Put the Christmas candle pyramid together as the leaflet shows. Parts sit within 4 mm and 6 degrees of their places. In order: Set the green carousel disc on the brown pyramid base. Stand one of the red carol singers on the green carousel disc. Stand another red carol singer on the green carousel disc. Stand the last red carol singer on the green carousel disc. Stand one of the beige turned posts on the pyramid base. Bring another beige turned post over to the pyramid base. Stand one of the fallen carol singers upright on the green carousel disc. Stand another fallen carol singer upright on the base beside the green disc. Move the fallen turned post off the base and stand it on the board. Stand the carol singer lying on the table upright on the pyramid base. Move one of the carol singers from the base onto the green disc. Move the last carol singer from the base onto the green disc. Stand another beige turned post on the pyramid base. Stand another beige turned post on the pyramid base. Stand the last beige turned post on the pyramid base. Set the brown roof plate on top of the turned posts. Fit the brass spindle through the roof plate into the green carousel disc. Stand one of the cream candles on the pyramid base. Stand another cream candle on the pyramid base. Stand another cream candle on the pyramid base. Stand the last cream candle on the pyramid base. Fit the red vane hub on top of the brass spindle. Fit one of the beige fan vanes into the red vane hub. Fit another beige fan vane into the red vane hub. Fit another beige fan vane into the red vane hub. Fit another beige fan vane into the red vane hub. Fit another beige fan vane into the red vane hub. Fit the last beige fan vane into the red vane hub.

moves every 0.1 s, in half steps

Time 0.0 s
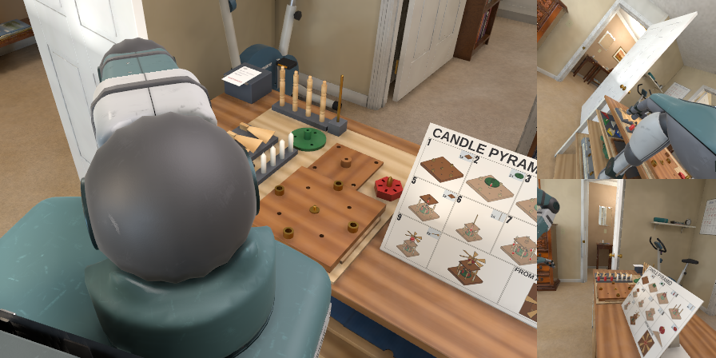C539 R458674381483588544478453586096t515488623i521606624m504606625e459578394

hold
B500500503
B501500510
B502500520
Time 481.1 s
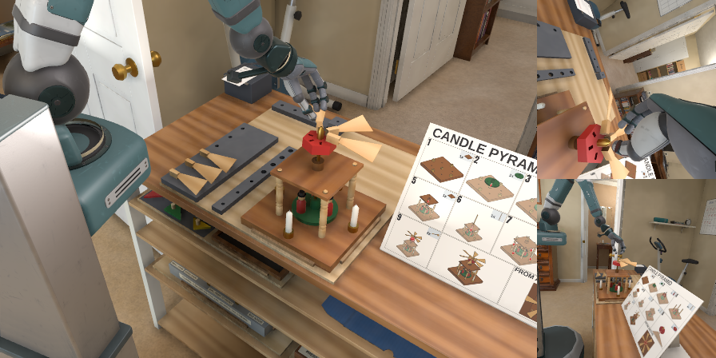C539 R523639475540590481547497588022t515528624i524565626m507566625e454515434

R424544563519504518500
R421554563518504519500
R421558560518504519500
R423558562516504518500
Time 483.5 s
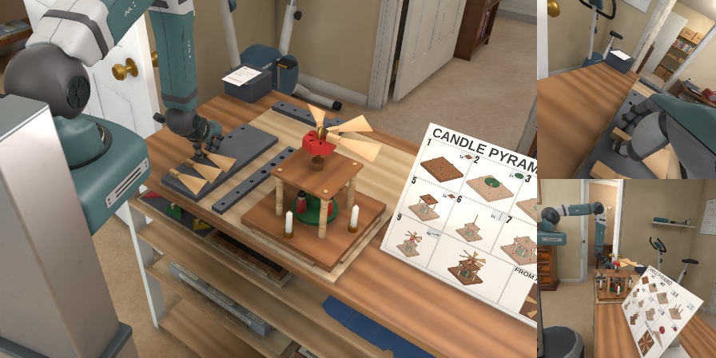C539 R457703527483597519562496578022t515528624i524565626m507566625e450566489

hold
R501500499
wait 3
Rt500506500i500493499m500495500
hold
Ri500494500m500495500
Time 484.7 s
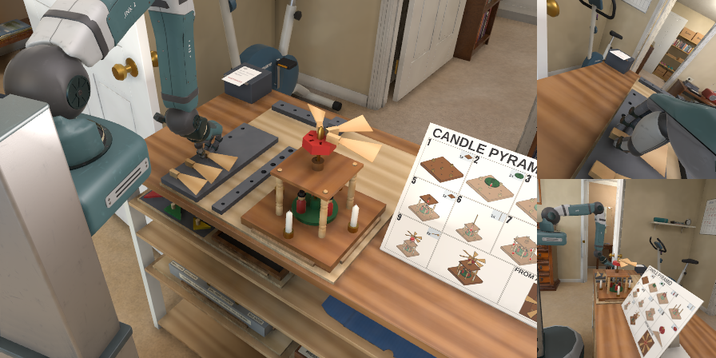C539 R458703527483597519562495578009t515534625i525557626m507559626e450566489

Rt501513495i498495497m499496497
Rt502517494i498492497m499493496
Rt502515495
Rt502515495i498491497m500493497
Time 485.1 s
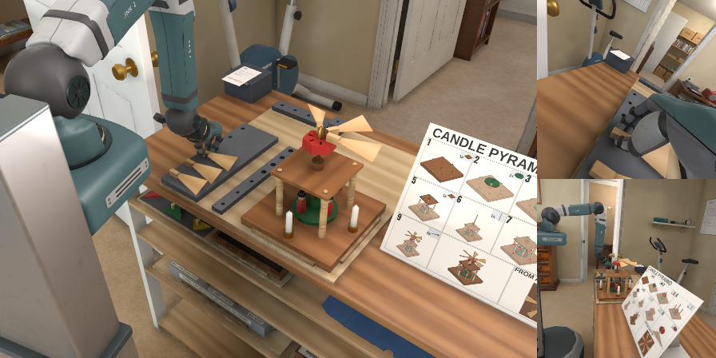C539 R458703527483597519562496578007t515536624i524557625m506559625e450566489

hold
hold
R500488500
R500476500
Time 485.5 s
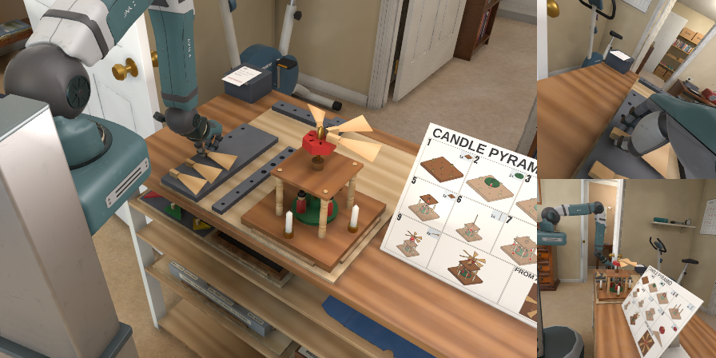C539 R458701527483597519562496578007t515536624i523557625m507558625e450565489

R500460500
R503450497500502500500
R515436487500506500500
R529430472499510501500
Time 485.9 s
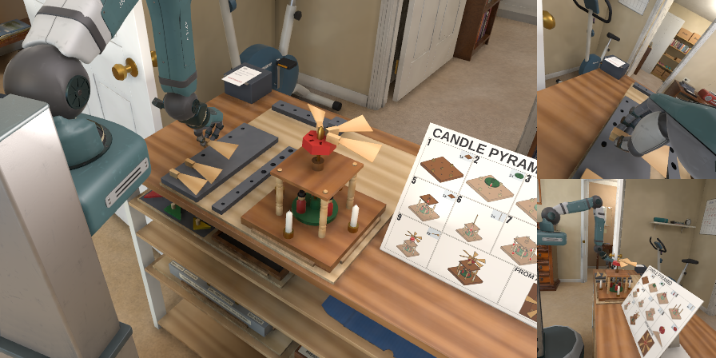C539 R459690525484597519564496576007t515536624i523557625m507558625e449555485

R547428456500516503500
R558428447500522503500
R565430440499524504500
R566432439499526504500
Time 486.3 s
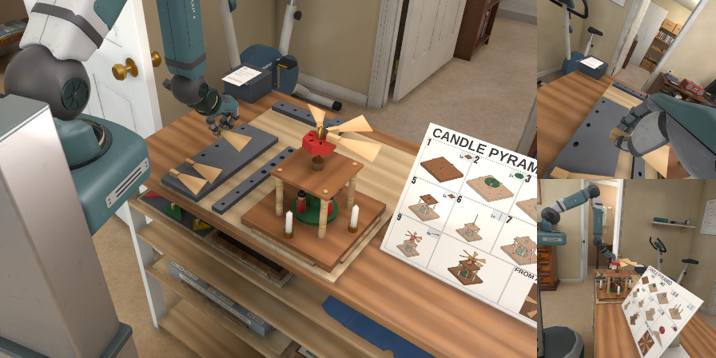C539 R471675514484596522575497566007t515536624i523557625m507558625e454540474

R567434437499526504500
R567434434500526503500
R567434434499526501500
R567434434500526503500
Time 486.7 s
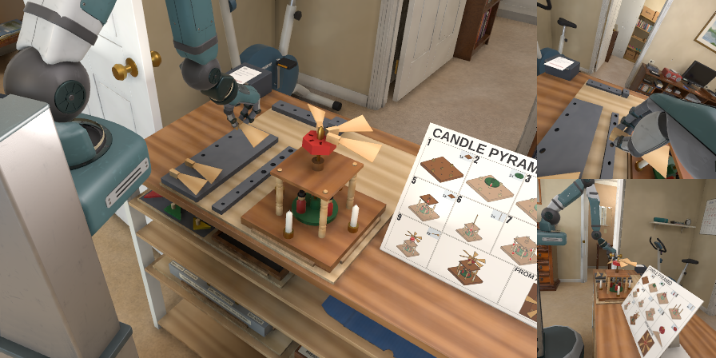C539 R484662502487596524586499550007t515536624i523557625m507558625e456528459

R567434434499526504500
R567436432499528504500
R567436432500528503500
R570438431500528503500
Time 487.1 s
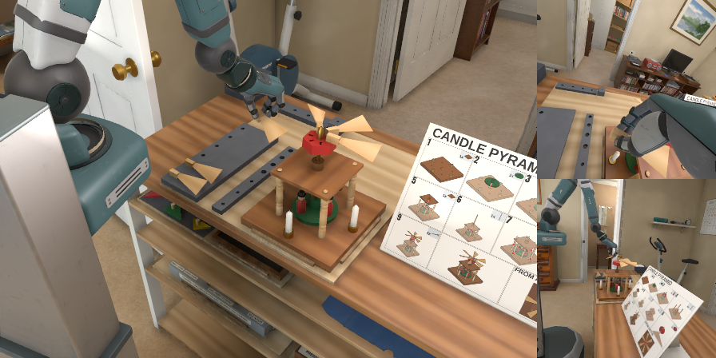C539 R497648488489596527595502532007t515536624i523557625m507558625e453517443

R573444429500528503500
R576448428500528503500
R580454427500528503500
R583462427500528503500
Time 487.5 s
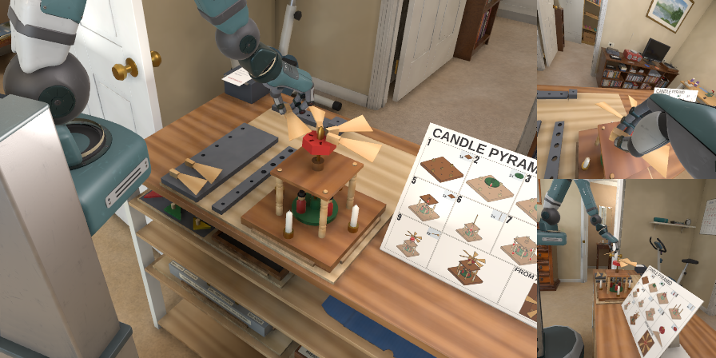C539 R513638475493595529599504512007t515536624i523557625m507558625e450512431

R583476427501528501500
R580494430501526501500t501515495i499492497m499494498
R563520444501520501500
R541542462499512501500
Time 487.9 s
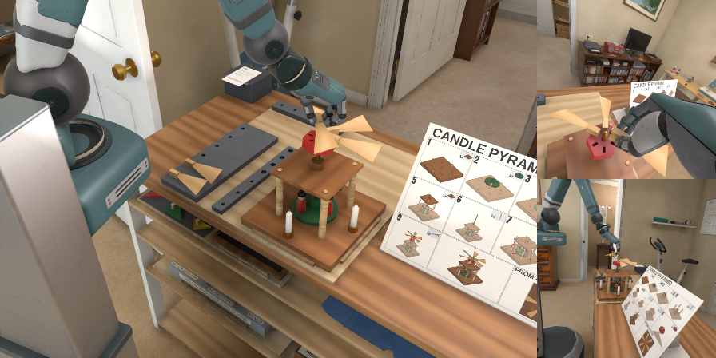C539 R526638463496595531600505496007t515536624i524557625m506559625e454513427

R521542481500506500500
R508528491
R501514496
R500506497
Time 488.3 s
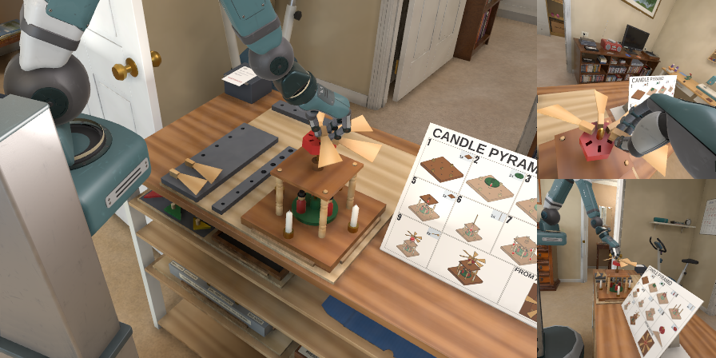C539 R528644461497595531600505494007t514536624i524557625m506559625e460516428

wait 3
R500500500
hold
hold
R499506499503502497500
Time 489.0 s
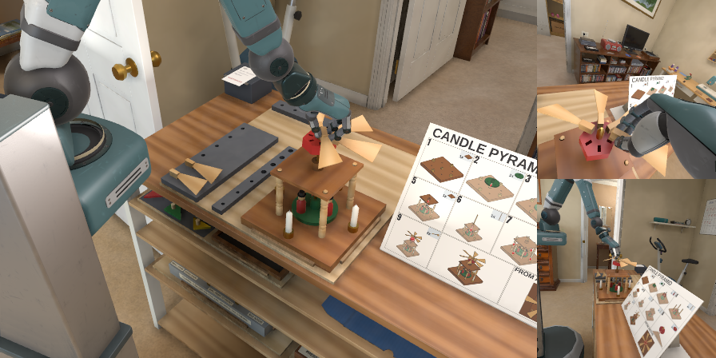C539 R528644461497595531600505494007t514536624i524557625m506559625e461517428

R497512500505502494500
R497516500504502496500
R497514500
R499510499
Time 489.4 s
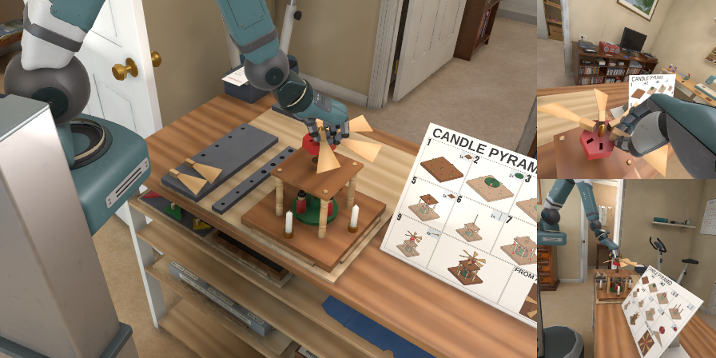C539 R528647461500594533600503493007t514536624i524557625m506559625e463518429

hold
hold
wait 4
R503500500497496500500
R506500503493492499500
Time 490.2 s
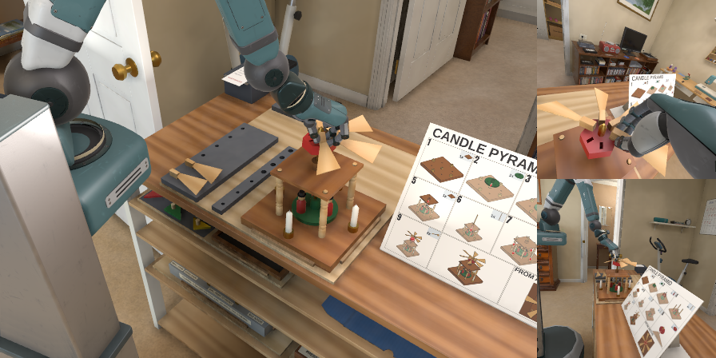C539 R528647461500595533600503494007t514536624i524557625m506559625e463518429

R504498504491488497500
R504498504489486498500
R504498504489484498500
R504498507490486499500
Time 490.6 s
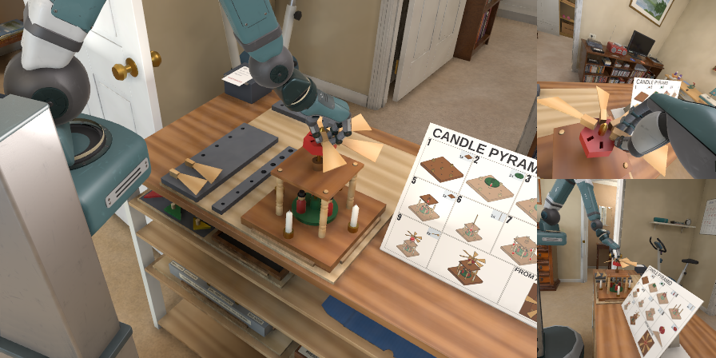C539 R529647462498597525600501503007t515536624i524557625m506559625e463518429

R503498506490488499500
R503498503493490499500
R501500501496494499500
hold
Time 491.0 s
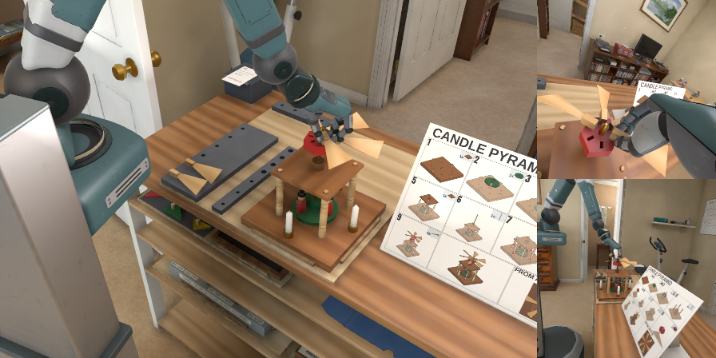C539 R529647462497598520599500510007t515536624i524557625m506559625e463518430

R501500501500498500500
hold
hold
R500500500500500500500
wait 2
R500502500t501511497i498494498m500495498
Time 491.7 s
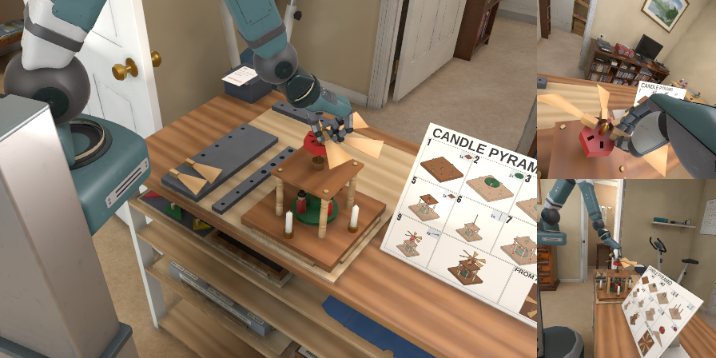C539 R529647462497598520599500511007t514536624i524557625m506559625e463519430

R499504499t501509497i499495498m500496498
R499506499t501507498i499496499m500497499
R500508500497498500500t501506498
R504506504489484498500t501505499i499497499m500498499
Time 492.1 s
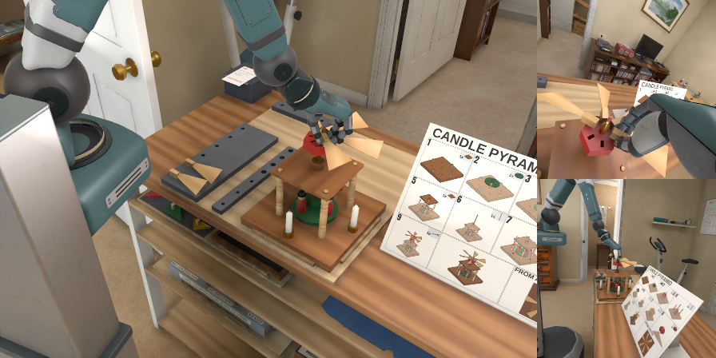C539 R529648462497598519599500511008t515535624i524557626m506559625e464519430

R507502507479470496500t500504499
R510500510471458492500
R510500512469452490500i500498500m500499500
R510502512467448485500t501504499
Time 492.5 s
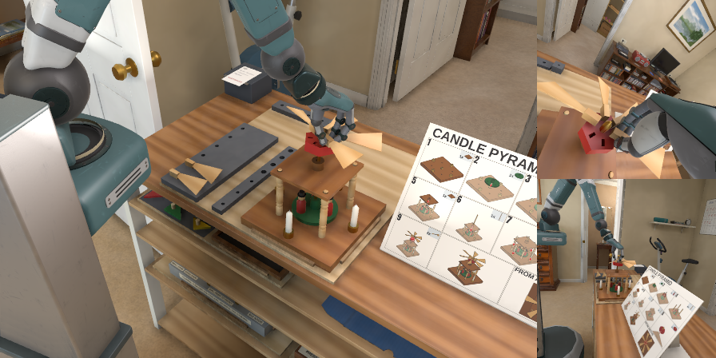C539 R531648463500600500593500538009t514534625i524557625m506559625e465520432

R509502514465444481500
R508500515467442477500m500498499
R503498517468442473500
R500500517469446468500t500503499
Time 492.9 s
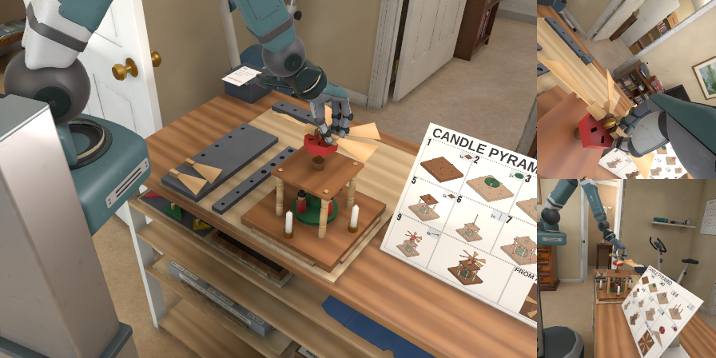C539 R534648465520596480570500571009t515534625i524557626m506559626e465521434

R498500514471448464500
R498502511475454463500m500499499
R497502509481464465500
R497502506489478476500
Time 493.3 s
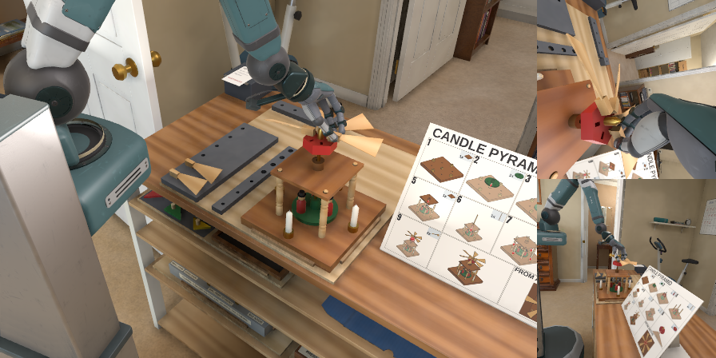C539 R535648468550583475544500590009t515534624i524557626m506559625e466522436

R499502504494490489500
hold
hold
hold
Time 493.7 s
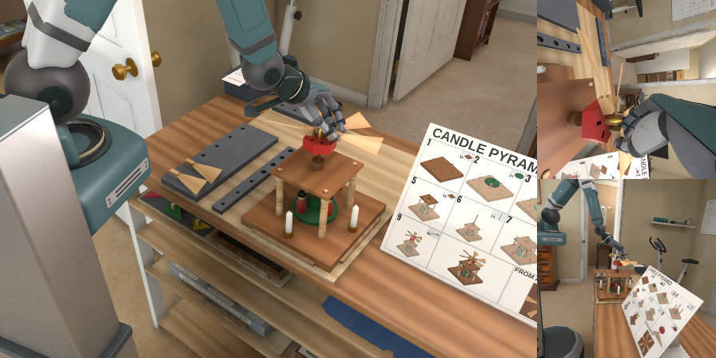C539 R535648468555580476540500592009t515534624i524557626m506558625e466523437

hold
hold
Rt500502500i500499500
Rt501500500i500501500
Rt500498500i500502500m500502500
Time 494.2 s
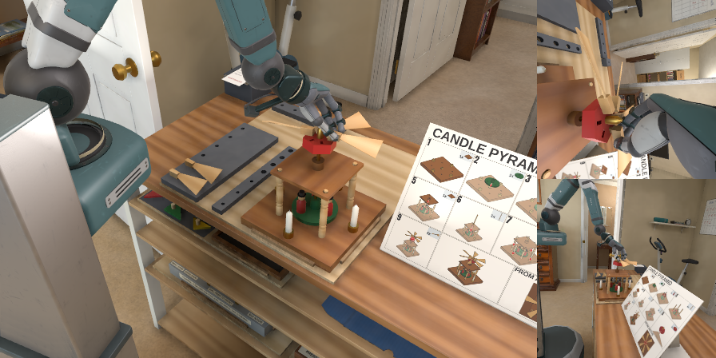C539 R535648468555580476540500592010t515533625i524558626m506558625e466523437

Rt500496500i500504500m500505500
Rt500496500m500504500
Rt500498500i500503500m500502500
hold
hold
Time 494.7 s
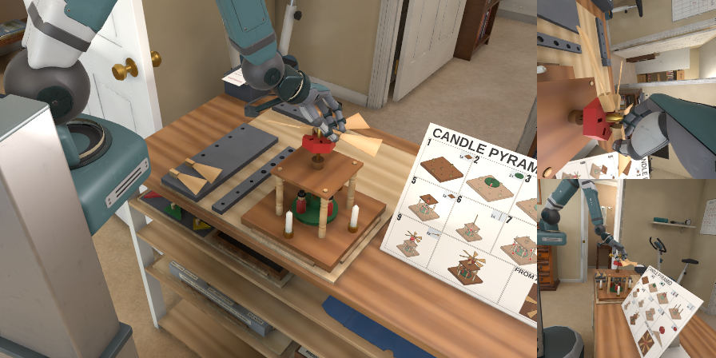C539 R535648468555580475540501592017t515530625i524562626m506562625e466523437

R500498500
R500496500
R500496500i500503500
R500496500i500502500
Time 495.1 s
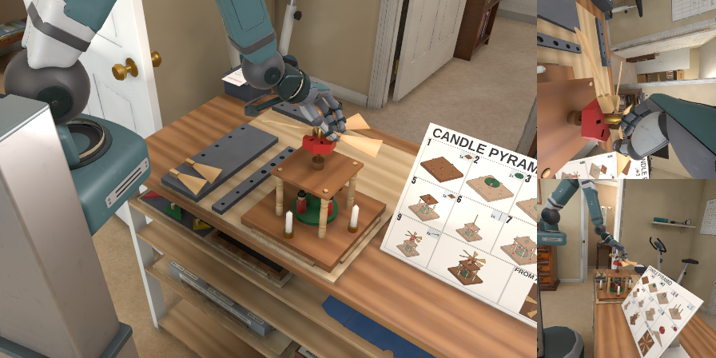C539 R535648468555580475540501592017t515530625i524563626m506562625e466522437

hold
Rm500501501
hold
hold
R500490500t500498500i500502499m500502500
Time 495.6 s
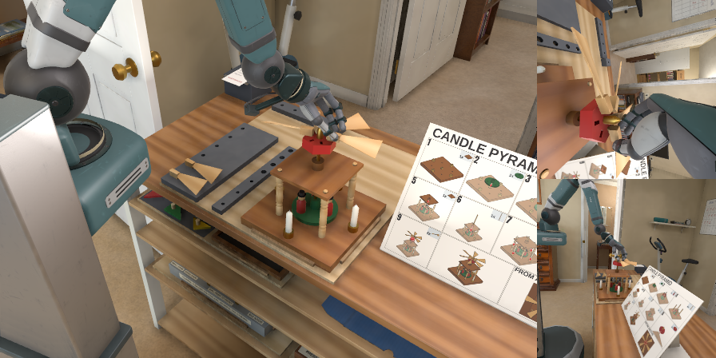C539 R535647468555580475540501592019t515530625i524564626m507563625e466522437

R500480500i500501499
R499470499
R496464502
R483454515504500504500
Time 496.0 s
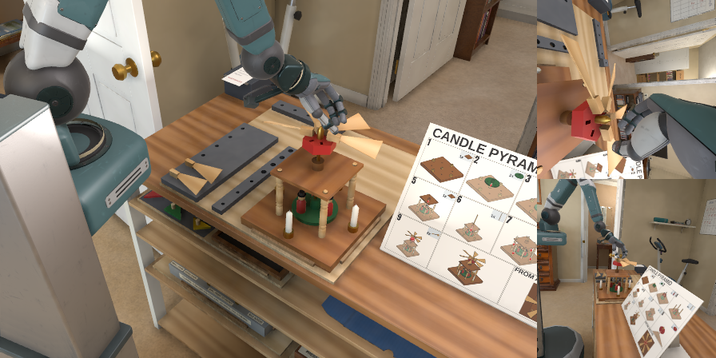C539 R534642468555580476540500592022t515528625i524565625m507565625e461519435

R466452531507500510500
R441466551513500515500
R421486566516502521500
R414504573516502524500
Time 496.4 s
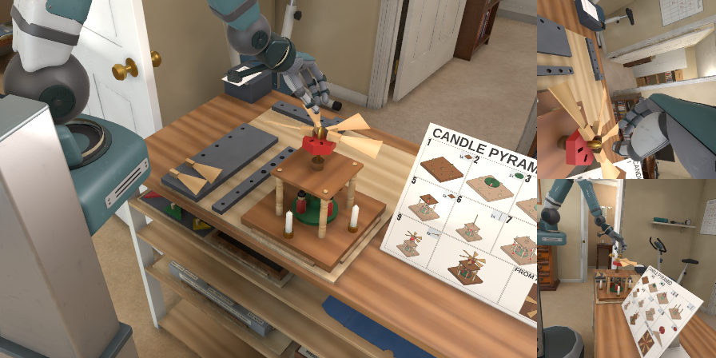C539 R523635477547587482541497591022t515528625i524565625m507565625e451514434

R413514575516502524500
R410526572516502524500
R409536568516504524500
R408546562518506522500
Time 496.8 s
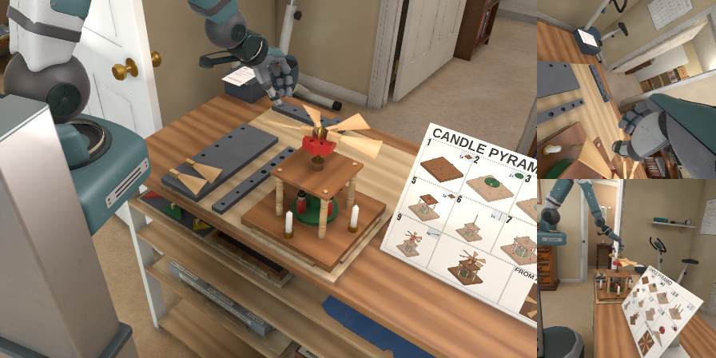C539 R505640492532595492543494590022t515528625i524565625m507565625e448514439

R410556555518506522500
R412566546518506522500
R415572544516506521500
R418576538516508521500
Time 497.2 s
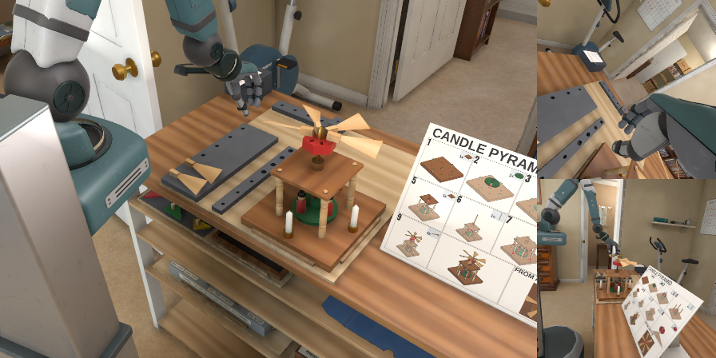C539 R487653502517599502548490587022t515528625i524565625m507565625e450520451

R418578535515508522500
R417582532515508522500
R419582531512508522500
R423584529512508522500
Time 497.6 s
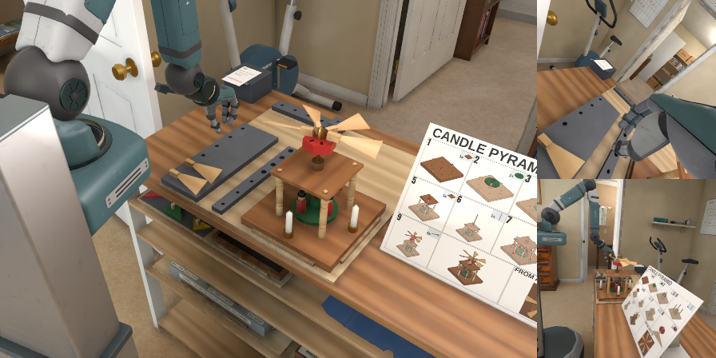C539 R470670508502599511555490583022t515528625i524565625m507565625e452533468

R423584529511508524500
R423586526509508522500
R429586523508506521500
R441580519506506517500
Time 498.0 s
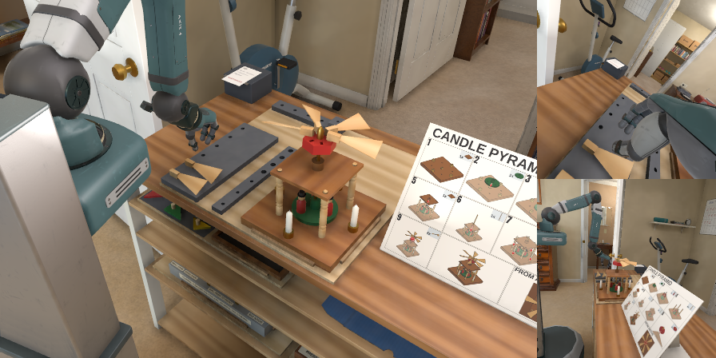C539 R455688514487597518561494579022t515528625i524565625m507565625e449551483

R458572515505504513500
R476558508
R492544503
R499528501501500501500
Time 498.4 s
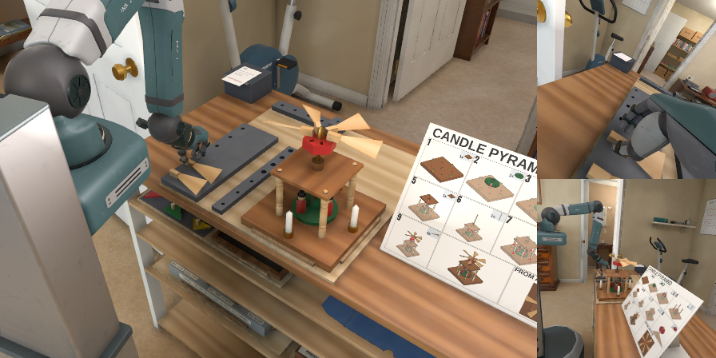C539 R449700516481596520562496578022t515528625i524565625m507565625e447564490

R500518500
R500510500500500500500
hold
R501502499
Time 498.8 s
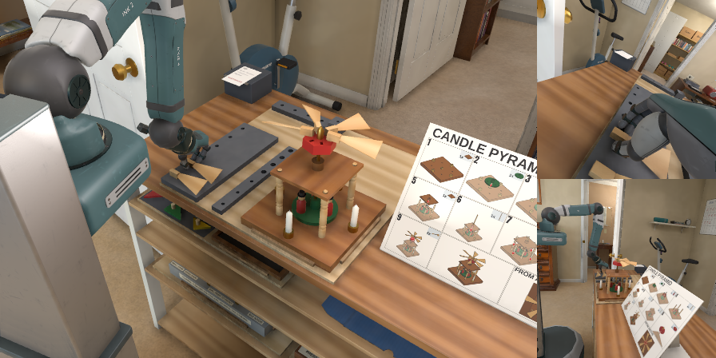C539 R449703516481596520562496578022t515528625i524565625m507565625e447567490

hold
hold
Rm500501500
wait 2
R499500501t500506500i500496500m500496500
R499500501501500501500
Rt500506500i500496500m500495500
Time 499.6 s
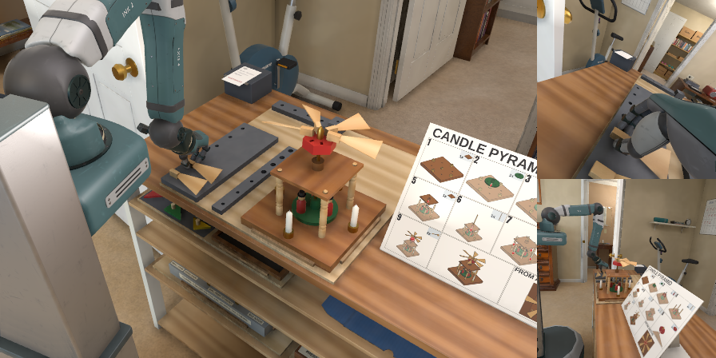C539 R449703516481596521563496578014t515533625i524562625m507562625e447567490

Rt500505500i500495500m500495500
Rt500505500m500495500
Rt500503500i500495500m500495500
Rt500504498i499499499m500499499
